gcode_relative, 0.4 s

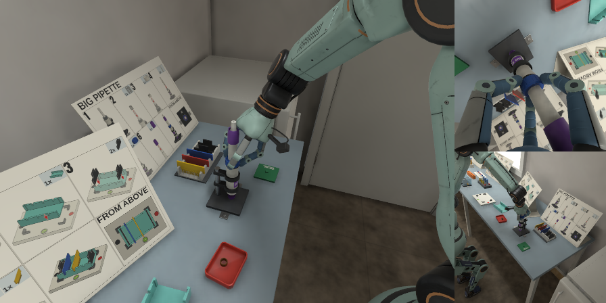R 372 -271 150, 41 22 -89, 78 42 46, 33, tips 0 -23 145, 24 13 146, -20 12 145. Camera 246 235 574, 22 -77 -61, -96 -28 1

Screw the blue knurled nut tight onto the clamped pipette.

G91 G1 X-0.6 Y3.1 Z-0.5 A0.1 B0.6 C-41.6 S18.2
M100 (thumb) 0.0 4.2 -2.9
M100 (index) -4.7 -2.1 -3.5
M100 (middle) 4.6 -3.1 -3.6
